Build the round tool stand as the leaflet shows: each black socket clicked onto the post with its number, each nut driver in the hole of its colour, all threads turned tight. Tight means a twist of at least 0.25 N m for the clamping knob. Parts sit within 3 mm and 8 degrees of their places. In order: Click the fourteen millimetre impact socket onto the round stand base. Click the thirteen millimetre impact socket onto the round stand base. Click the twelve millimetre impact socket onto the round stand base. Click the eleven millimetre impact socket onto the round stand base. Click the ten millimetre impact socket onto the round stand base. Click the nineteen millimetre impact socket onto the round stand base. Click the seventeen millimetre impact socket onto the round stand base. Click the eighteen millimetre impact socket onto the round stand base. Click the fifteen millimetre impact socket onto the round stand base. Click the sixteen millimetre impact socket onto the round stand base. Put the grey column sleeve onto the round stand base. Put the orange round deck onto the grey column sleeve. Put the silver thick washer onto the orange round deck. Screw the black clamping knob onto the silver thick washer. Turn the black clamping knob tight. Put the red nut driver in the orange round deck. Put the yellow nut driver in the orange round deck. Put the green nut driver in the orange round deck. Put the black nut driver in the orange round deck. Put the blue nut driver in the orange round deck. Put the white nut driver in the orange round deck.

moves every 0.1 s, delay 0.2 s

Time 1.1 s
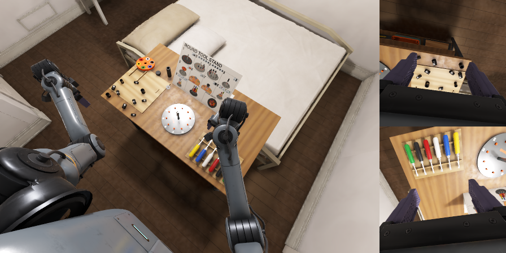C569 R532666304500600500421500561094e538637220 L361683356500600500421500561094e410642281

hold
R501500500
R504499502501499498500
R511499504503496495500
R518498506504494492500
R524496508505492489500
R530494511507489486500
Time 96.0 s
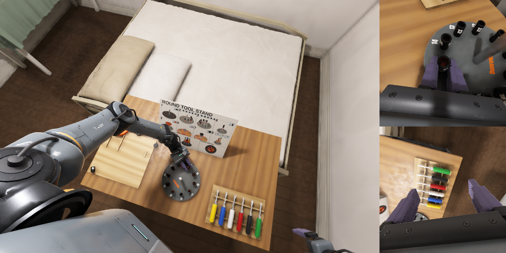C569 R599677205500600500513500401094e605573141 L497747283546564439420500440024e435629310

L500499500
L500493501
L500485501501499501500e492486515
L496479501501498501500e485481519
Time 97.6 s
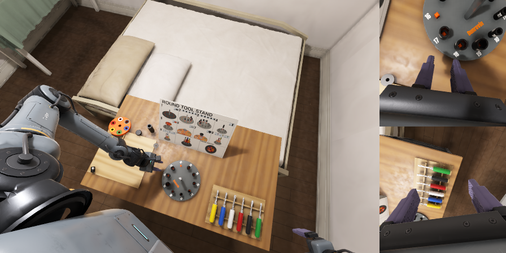C568 R599677205500600500513500401094e605573141 L451735283538592497495499400033e385608310

L448500500497473515500
L449500499495473514500
L450500500494473514500
L450501499493474513500
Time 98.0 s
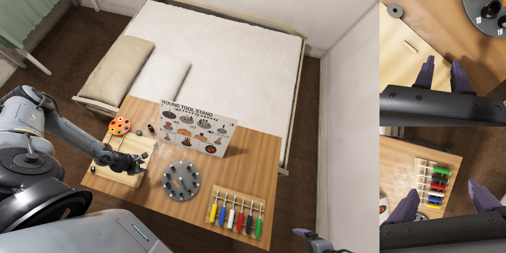C569 R599677205500600500513500401094e605573141 L428735283515599506537500407033e379603308

L452501499491474511500
L450501498490474511500
L450501499489473510500
L450501498487472509500
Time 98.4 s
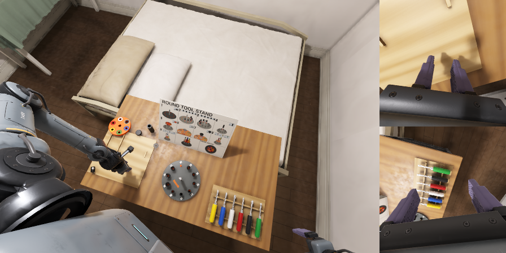C568 R599677205500600500513500401094e605573141 L406735283496600496571499430033e375598308

L449501498486472508500
L450501498486473506500
L452502498486474504500
L454503498487475503500
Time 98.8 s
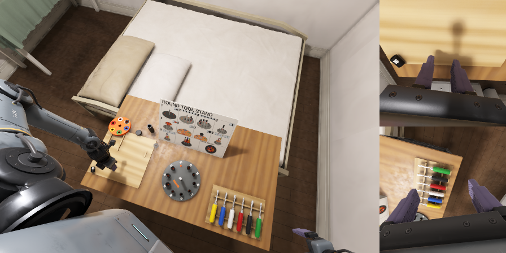C568 R599677205500600500513500401094e605573141 L383736282490596473594500465033e373595307

L458503498487477502500
L464504498488480500500
L470505499491483500500
L479505499494488500500
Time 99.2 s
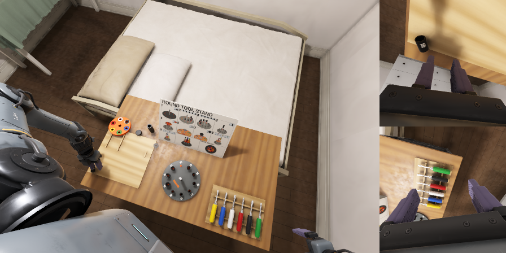C568 R599677205500600500513500401094e605573141 L364737281500588452600500501033e373601304

L488505500496493499500
L495503500
L498501500500499500500
L499500500
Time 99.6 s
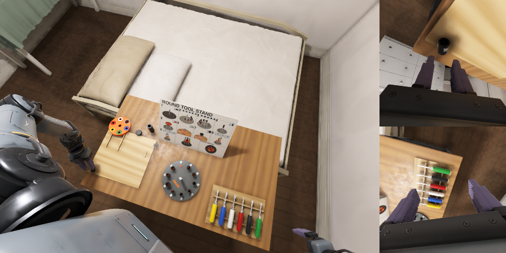C569 R599677205500600500513500401094e605573141 L356739281510583446598500517033e375608301

hold
L501502500
L500509498
L500517497
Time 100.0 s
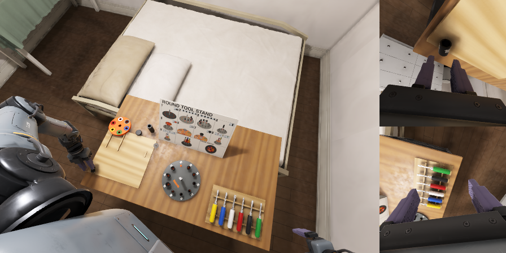C568 R599677205500600500513500401094e605573141 L355739281510584446598500518033e375608301

L501522497
L501521499
L500514500
L499507500501500501467
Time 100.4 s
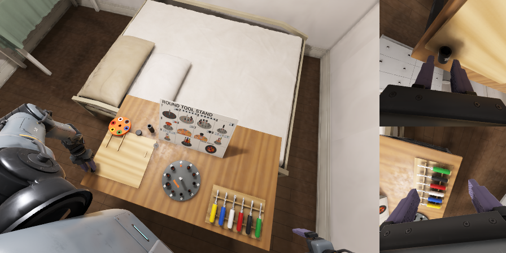C569 R599677205500600500513500401094e605573141 L356746280510584446598500518033e380618297

L499503501
L500501500500500500500
hold
hold
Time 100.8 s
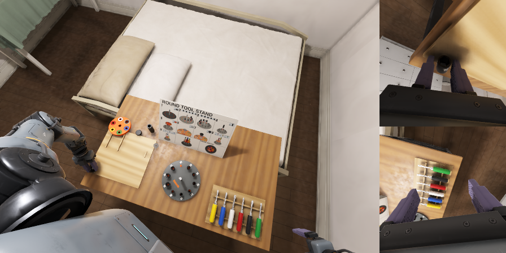C568 R599677205500600500513500401094e605573141 L355749280509584446598500518033e382621295

hold
L500499500
L500494500
L501488501
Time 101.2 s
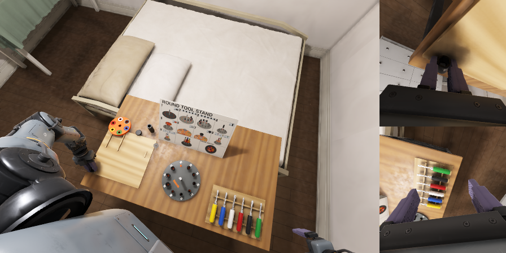C569 R599677205500600500513500401094e605573141 L356749280510584446598500518023e382621295

L505481504
L514477507
L531481514
L547487518
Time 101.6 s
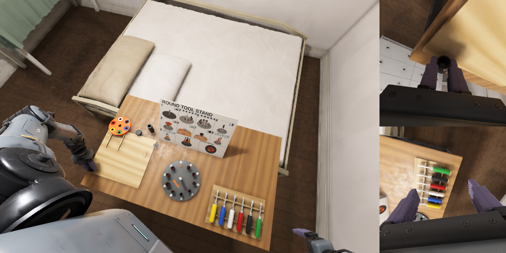C569 R599677205500600500513500401094e605573141 L357743281509584447598501518023e377610301

L557491519501502500500
L558493518503505500500
L555495515506511500500e510491516
L553497512509517501500e511494514
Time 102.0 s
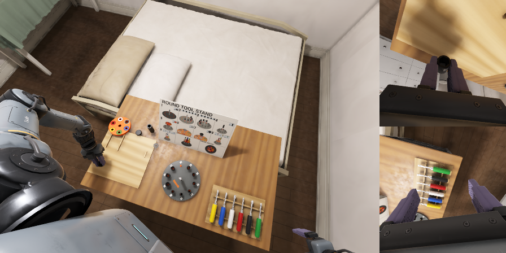C568 R599677205500600500513500401094e605573141 L378738289508585448599500516023e378603308

L550498511512521500500
L547499508514523498500
L545499507515525497500
L544499506515527496500
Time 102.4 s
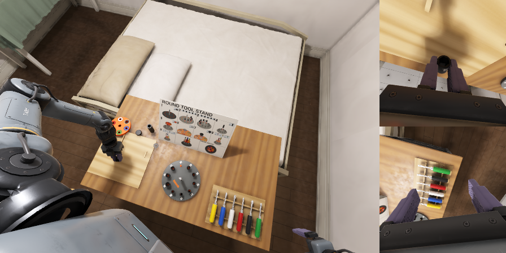C568 R599677205500600500513500401094e605573141 L401736294496592461599500489023e382601312

L542499505515528494500
L542500503515528492500
L539500502514528490500
L537500501513527489500
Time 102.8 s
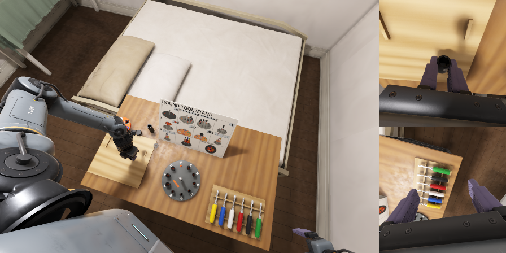C568 R599677205500600500513500401094e605573141 L420736297492599486586500449023e386604314

L535500501511526488500
L533500500510526488500
L532500499508526487500e505504501
L532500497507526485500e506504501
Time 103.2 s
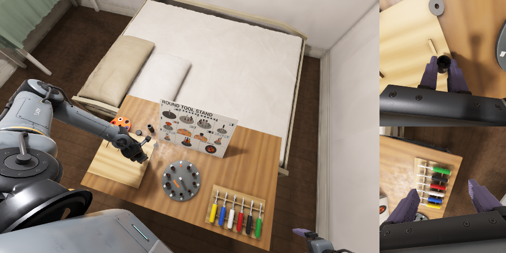C568 R599677205500600500513500401094e605573141 L436736297507600505558500419023e387606314

L534500497506526484500
L534500496504528483500
L535501495502529482500
L534501494500529482500
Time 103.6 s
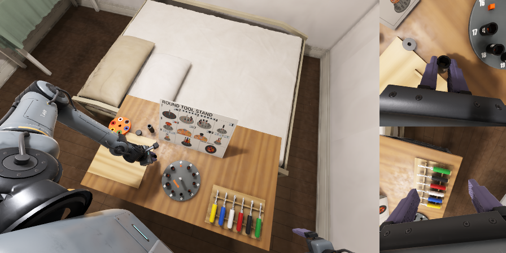C568 R599677205500600500513500401094e605573141 L451736296531595508522500402023e390608314

L533500493498529482500
L532500493497529483500
L531501491495529484500
L530501490493528485500
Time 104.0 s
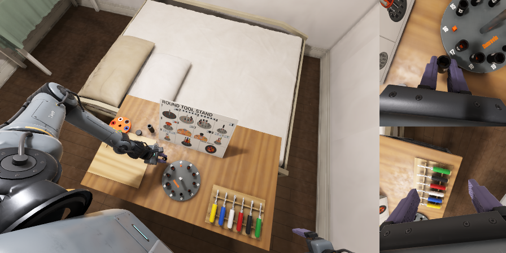C569 R599677205500600500513500401094e605573141 L466737293555583488478500403023e397612316

L528502490491527486500
L526503490491526487500
L524503490491523489500
L519505491492519492500
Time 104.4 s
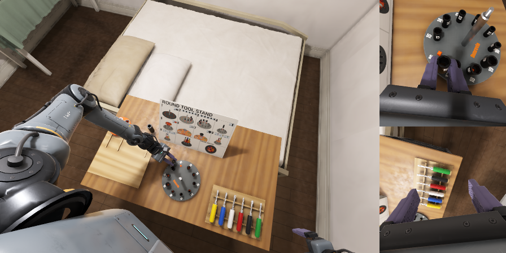C569 R599677205500600500513500401094e605573141 L479737289560566455440500420023e413619317

L511508495495512496500
L504510498498505499500
L500508499
hold
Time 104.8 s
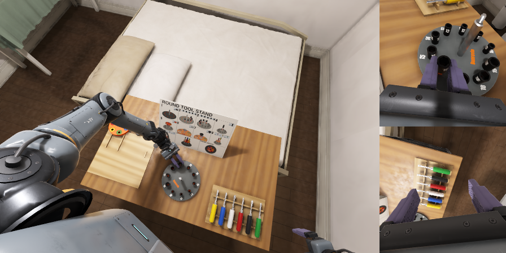C568 R599677205500600500513500401094e605573141 L486740286553555435422501437023e427626313

hold
hold
hold
L499502500
L499505501499500499500
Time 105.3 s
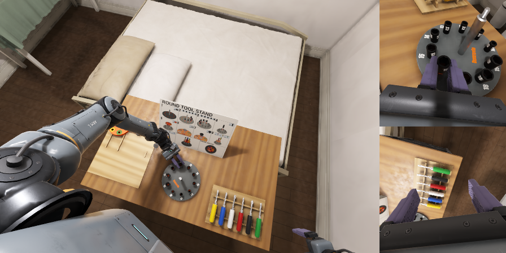C569 R599677205500600500513500401094e605573141 L486742286553555435422500437023e427626313

L499506500
L500506500
L500506500
L500506500
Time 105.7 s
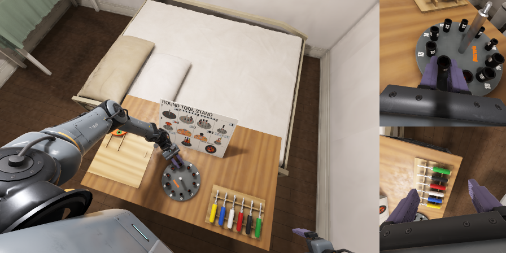C569 R599677205500600500513500401094e605573141 L485744286553554435422500437023e428629310

L500506500
L499506501
L499506501
hold
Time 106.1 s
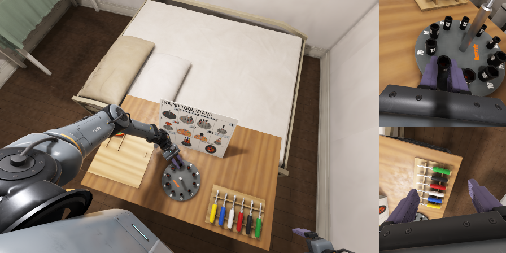C569 R599677205500600500513500401094e605573141 L486746285553553434422500437023e430631308

L499505501
hold
hold
L499502501
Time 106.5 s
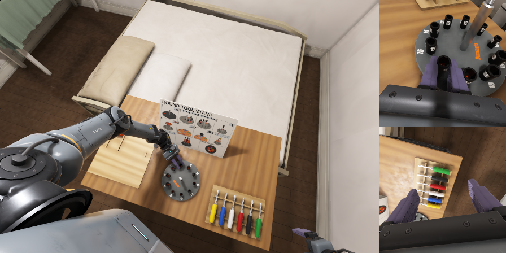C568 R599677205500600500513500401094e605573141 L486747285553553434422500437023e431632307

hold
hold
L500500500500500500512
hold
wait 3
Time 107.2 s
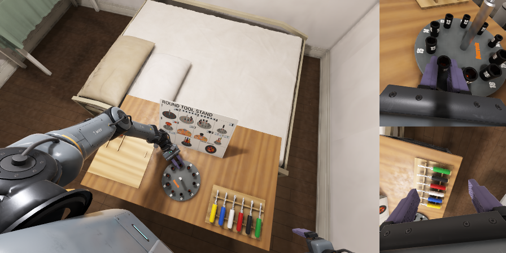C568 R599677205500600500513500401094e605573141 L486747285553553434422500437035e431632306

hold
L500499500
L500496501
L499491501501500501500
L499482502
L497475501
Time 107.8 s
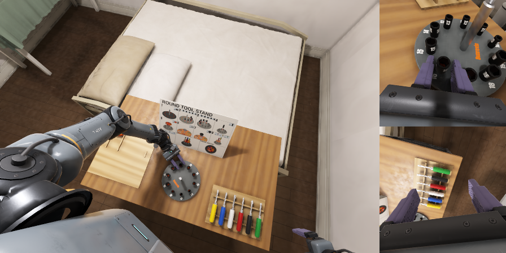C569 R599677205500600500513500401094e605573141 L486746286553553434422501437035e429630309

L489473503502498502500
L478474506505496505511
L465477513509493508500
L457481520511490511500
